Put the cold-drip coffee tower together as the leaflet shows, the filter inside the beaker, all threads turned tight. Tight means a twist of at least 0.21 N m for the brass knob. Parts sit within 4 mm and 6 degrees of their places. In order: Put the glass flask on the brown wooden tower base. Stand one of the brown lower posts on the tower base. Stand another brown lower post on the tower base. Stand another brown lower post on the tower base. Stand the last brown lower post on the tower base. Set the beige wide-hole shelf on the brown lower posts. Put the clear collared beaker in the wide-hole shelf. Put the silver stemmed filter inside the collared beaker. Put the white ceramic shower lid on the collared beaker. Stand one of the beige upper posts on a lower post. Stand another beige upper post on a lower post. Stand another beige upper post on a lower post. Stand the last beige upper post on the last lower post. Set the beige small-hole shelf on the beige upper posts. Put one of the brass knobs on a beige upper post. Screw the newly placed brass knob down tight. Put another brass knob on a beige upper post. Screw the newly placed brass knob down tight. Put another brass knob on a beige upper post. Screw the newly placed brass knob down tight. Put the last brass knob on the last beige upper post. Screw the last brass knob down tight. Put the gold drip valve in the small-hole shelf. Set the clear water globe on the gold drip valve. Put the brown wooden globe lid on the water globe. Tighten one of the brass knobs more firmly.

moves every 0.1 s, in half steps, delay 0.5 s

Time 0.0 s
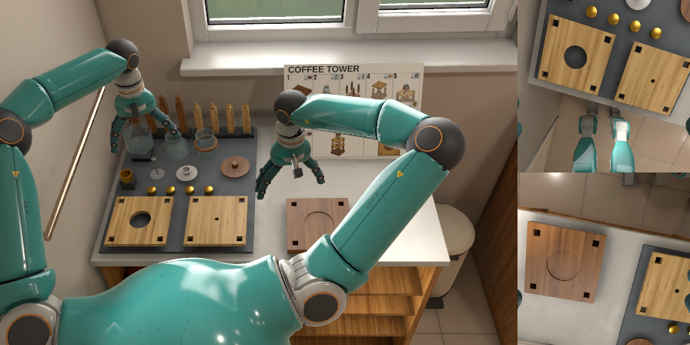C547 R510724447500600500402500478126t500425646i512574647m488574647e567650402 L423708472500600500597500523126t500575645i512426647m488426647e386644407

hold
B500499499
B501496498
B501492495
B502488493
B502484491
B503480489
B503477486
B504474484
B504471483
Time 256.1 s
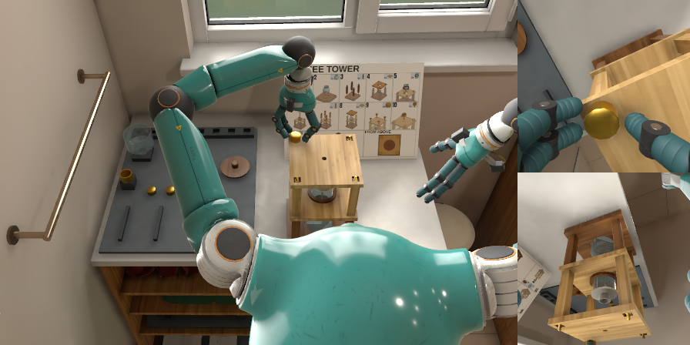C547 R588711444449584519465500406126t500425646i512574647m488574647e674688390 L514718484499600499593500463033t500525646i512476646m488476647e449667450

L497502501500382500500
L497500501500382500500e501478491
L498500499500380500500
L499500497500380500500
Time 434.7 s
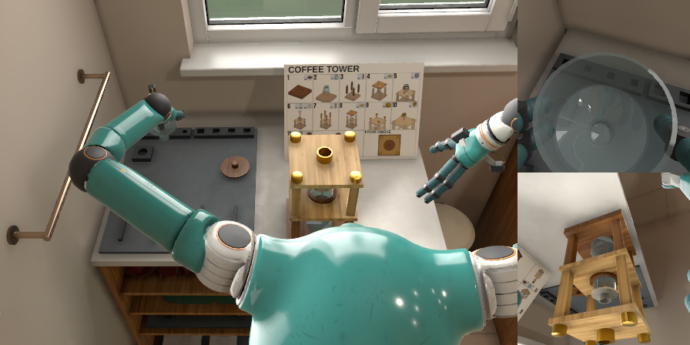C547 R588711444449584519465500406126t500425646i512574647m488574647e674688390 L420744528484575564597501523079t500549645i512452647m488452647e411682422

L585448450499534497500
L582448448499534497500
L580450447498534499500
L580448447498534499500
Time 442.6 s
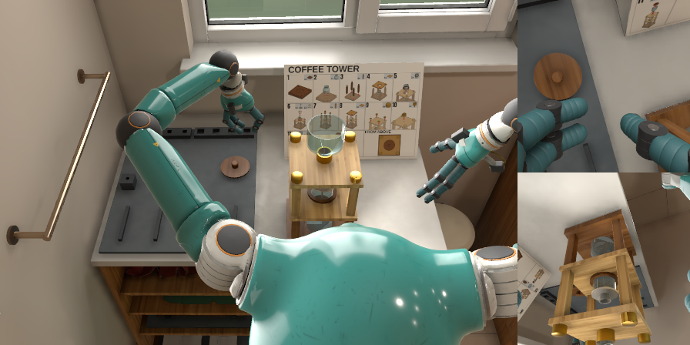C547 R588711444449584519465500406126t500425646i512574647m488574647e674688390 L480741515517598511595487470024t500521644i512480646m488480646e432678444

L491550504495486509500
L496526500497492505500
hold
hold
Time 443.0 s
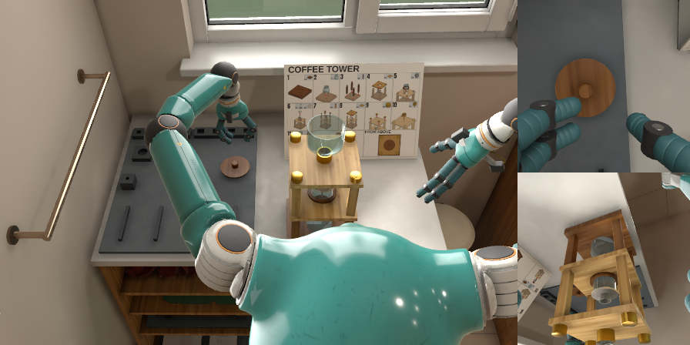C547 R588711444449584519465500406126t500425646i512574647m488574647e674688390 L472760524507600504599494488035t500527645i512474647m488474647e444689453

hold
L500516496
L500534488t500497500i500503500m500503500e489504496
L497544485t500496499i500503499m500503499e487510495
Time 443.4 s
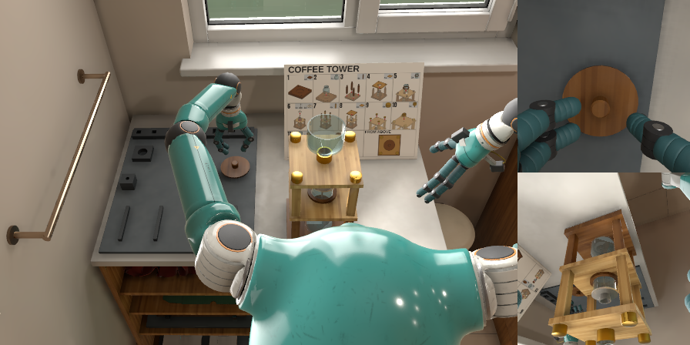C547 R588711444449584519465500406126t500425646i512574647m488574647e674688390 L469771526500600499600500499036t500527645i512474647m488474647e452696456

L498542487t500498500i500503500m500503500e491516495
L500538493t500495499i500504499m500504499
L499534497t500501500i500499500m500499500
L500520500t500501500i500500501m500500501
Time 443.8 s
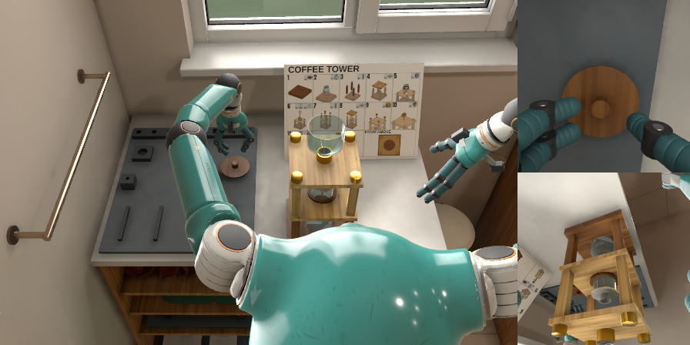C547 R588711444449584519465500406126t500425646i512574647m488574647e674688390 L470773526500600500600500499036t500527645i512474647m488474647e452697456

Lt500502501i500499501m500499501
hold
Lt500497501i500504500m500504500
Lt500495500i500506500m500506500
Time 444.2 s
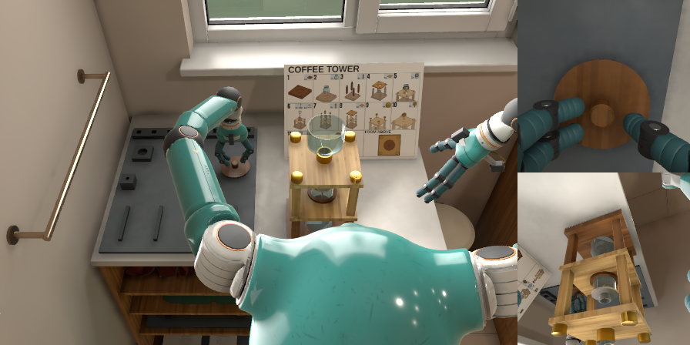C547 R588711444449584519465500406126t500425646i512574647m488574647e674688390 L469782523500600500600500499029t500523645i512477646m488477646e450700455

Lt500495500
Lt500495500i500506500m500506500
Lt500495500i500506500m500506500
Lt500495500i500506500m500506500
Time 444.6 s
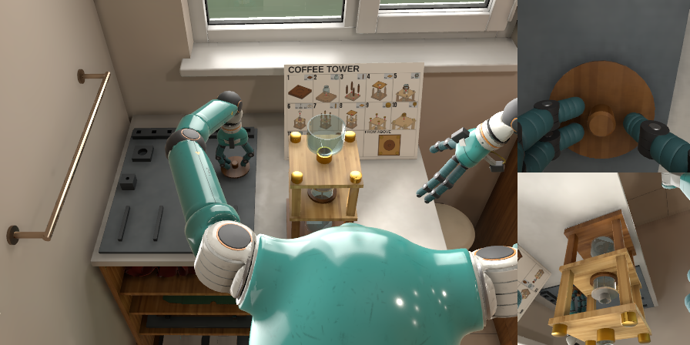C547 R588711444449584519465500406126t500425646i512574647m488574647e674688390 L469784523500600500600500499030t500524645i512477647m488477647e451702455

Lt500497500i500503500m500506500
Lt500496498i500504498m500503498
Lt500490495i500508496m500507496
Lt500484493i500512495m500511495
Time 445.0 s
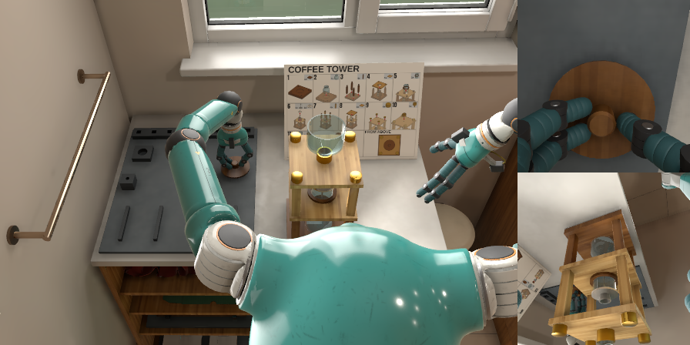C547 R588711444449584519465500406126t500425646i512574647m488574647e674688390 L469784523500600500600500499018t500518646i512484647m488483647e451702455

Lt500484493i500512495m500512495
hold
Li500513495m500511496
hold
hold
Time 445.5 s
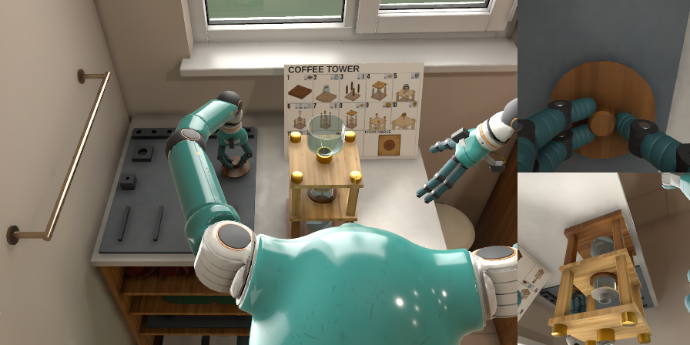C547 R588711444449584519465500406126t500425646i512574647m488574647e674688390 L469784523500600500600500499013t500516645i512486647m488487647e451702455

L500478500
L501456498
L506432497501504498500
L515418490500506500500
L526406480498508499500
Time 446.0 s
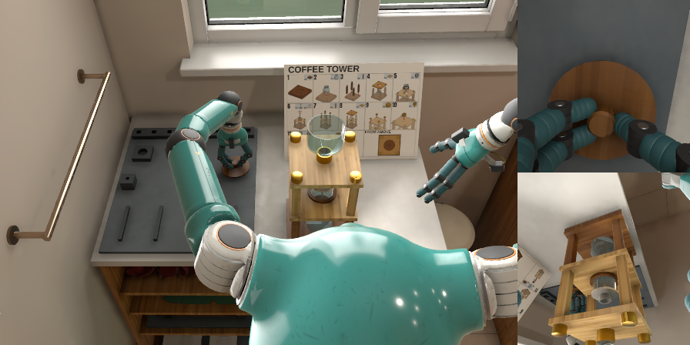C547 R588711444449584519465500406126t500425646i512574647m488574647e674688390 L469784523500600500600500499011t500515645i512486646m488488646e451702455

L537402473498510499500
L543402467498508499500
L547404463498508499500
L546406462498508499500
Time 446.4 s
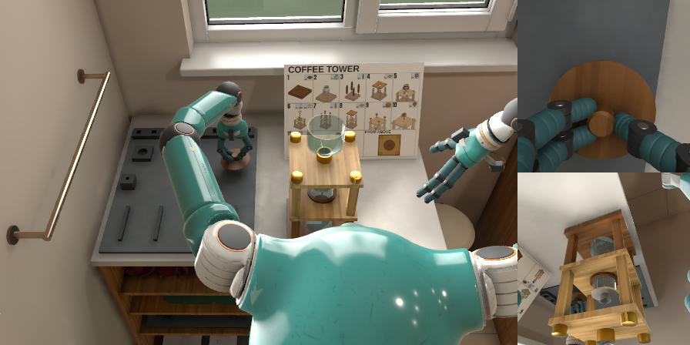C547 R588711444449584519465500406126t500425646i512574647m488574647e674688390 L470773523500600500600500497011t500515645i512486646m488488646e448696455

L546406462498508499500e503444488
L544404461498508499500
L542402460498508499500
L539404461500508500500
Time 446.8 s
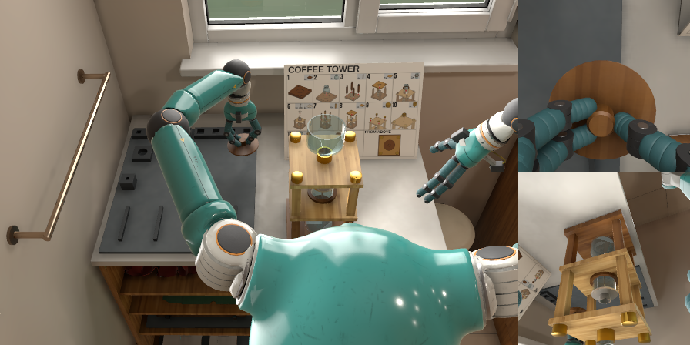C547 R588711444449584519465500406126t500425646i512574647m488574647e674688390 L479752517501600500600499491011t500515645i512486646m488488646e444684452

L538402460500508500500
L536402459500508500500
L537404457500506500500
L541408454499506502500
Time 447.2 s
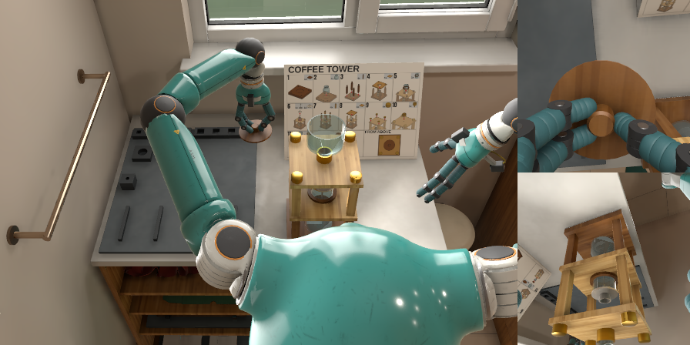C547 R588711444449584519465500406126t500425646i512574647m488574647e674688390 L489731509501600499599498485011t500515645i512486646m488488646e444672449

L543410451499508502500e524454486
L549416445500510500500e525452485
L554426439500510500500
L563442433502508501500
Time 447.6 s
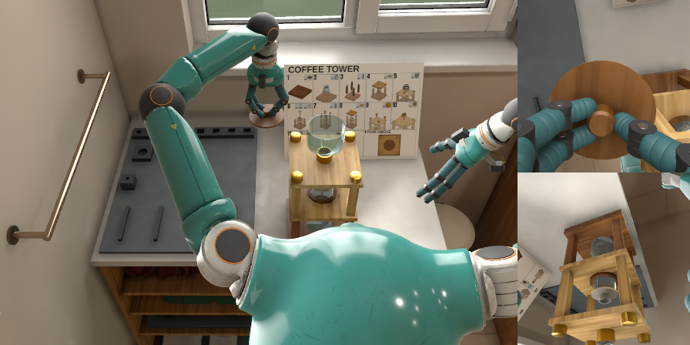C547 R588711444449584519465500406126t500425646i512574647m488574647e674688390 L497710500501600500598499479011t500515645i512486646m488488646e445662446

L570460428502508501500
L573484427502510501500
L573500431502508501500
L559510444502506501500
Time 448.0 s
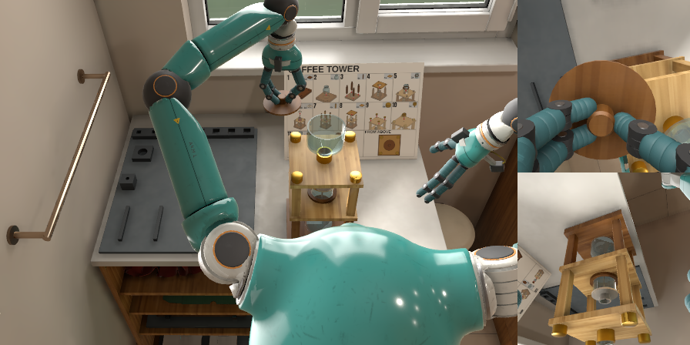C547 R588711444449584519465500406126t500425646i512574647m488574647e674688390 L507691489501600500596499473011t500515645i512486646m488488646e450652443

L541512462502504501500e523488497
L520508482500502500500
L506502494
hold
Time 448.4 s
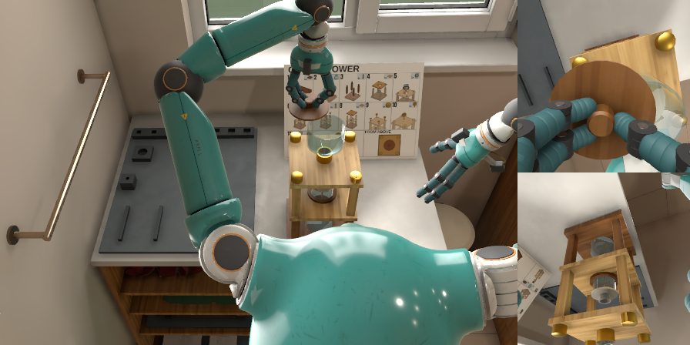C547 R588711444449584519465500406126t500425646i512574647m488574647e674688390 L523684473500600502594501467011t500515645i512486646m488488646e457646442

hold
L502510501497500501500
L502522501497498501500
L501524503
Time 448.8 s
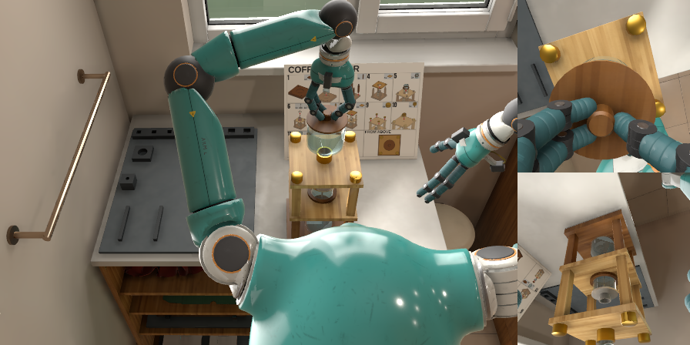C547 R589711444449584519465500406126t500425646i512574647m488574647e674688390 L531686466499600503593502464011t500515645i512486646m488488646e462643441

L499520502
hold
hold
L500502500
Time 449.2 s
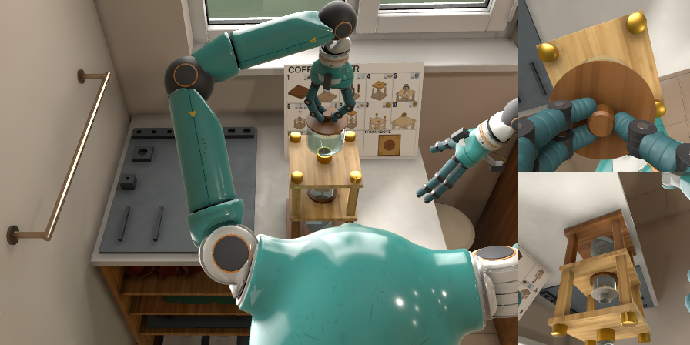C547 R588711444449584519465500406126t500425646i512574647m488574647e674688390 L531688467499600502594501465011t500515645i512486646m488488646e462644442

hold
Lt500489496i500510496m500508497
Lt500496499i500503499m500503499
L500500500t500501500i500499500m500499500
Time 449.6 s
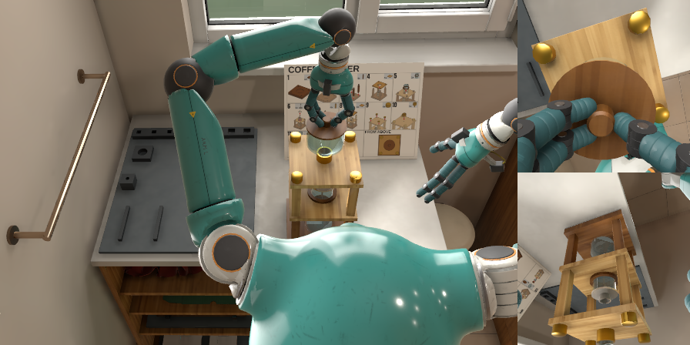C547 R588711444449584519465500406126t500425646i512574647m488574647e674688390 L531691467499600502594501465011t500515645i512486647m488487646e462645443

Lt500502500i500498500m500498500
Lt500503500i500497500m500497500
Lt500504500i500496500m500496500
Lt500505500i500495500m500493500
Lm500495500
Lt500502500
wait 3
L500480500
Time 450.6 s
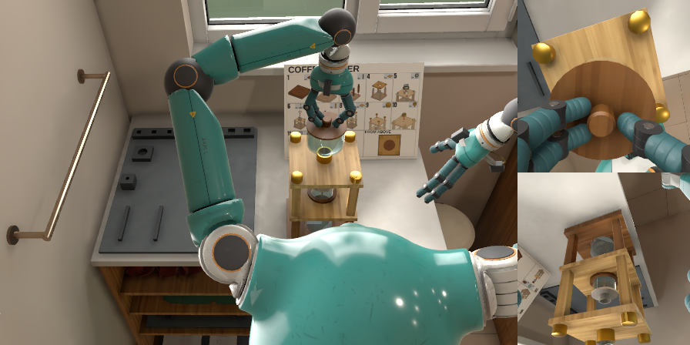C547 R588711444449584519465500406126t500425646i512574647m488574647e674688390 L531691467499600501594501465021t500520645i512481647m488483646e462645443

L497462498502498501500t500504500i500496500m500495500
L483460493505496499500t500513500i500487500m500487500
L465472489509492496500t500520500i500479500m500479500
L435484485514490496500t500518500m500482500
L411498482516488496500t500511500e404502458
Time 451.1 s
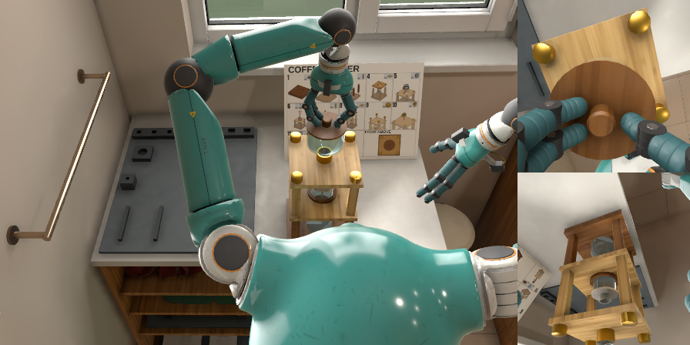C547 R588711444449584519465500406126t500425646i512574647m488574647e674688390 L531691467499600501594501465026t500522645i512479647m488479646e462645443

L398514484515488495500e390514449
L394526486515490495500e390522442
L398532489514490496500
L403528487512492495500
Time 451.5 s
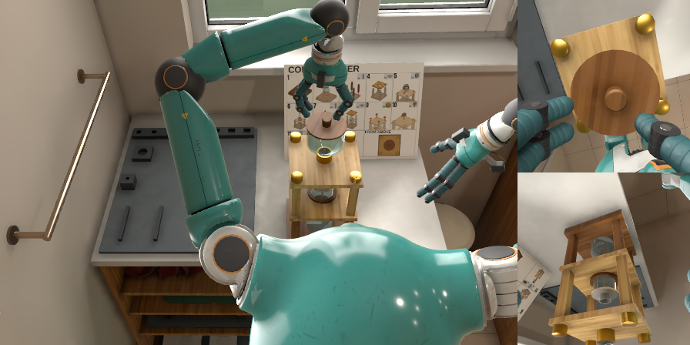C547 R589711444449584519465500406126t500425646i512574647m488574647e674688390 L525683465500600507595502469055t500537646i512465647m488465647e458643440

L423518489509494496500
L445516491505496499500
L473508495503498499500
L493502500
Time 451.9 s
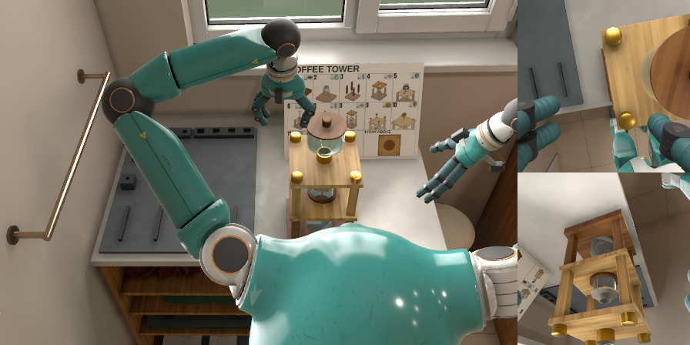C547 R588712444449584519465500406126t500425646i512574647m488574647e674688390 L503687462503598519597501478069t500544646i512458647m488458647e436645429

hold
hold
R497508498500498507500t500504500i500496500m500496500
R493518496504496514500t500512500i500488500m500488500
